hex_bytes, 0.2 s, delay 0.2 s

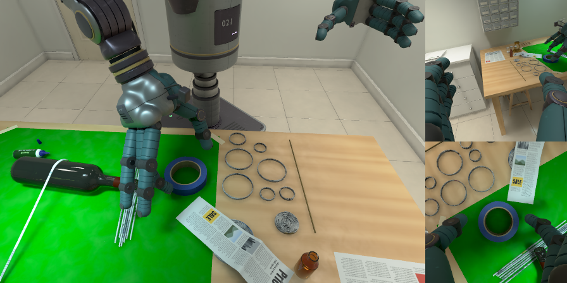R -66 447 388, 39 89 -24, -55 1 -84, 137, tips 0 -84 232, 37 164 206, 0 82 235, -37 164 207. L 458 255 741, -23 16 -96, -96 15 25, 202, tips 0 120 232, 37 -117 234, 0 -117 234, -37 -117 234. Camera 1262, 0 70 72, 100 0 0

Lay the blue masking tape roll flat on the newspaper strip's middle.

8027FF8018008007FF51B8008008008008008008008008008008008008007FF7FE801800800000800800800800800800800800800800800800
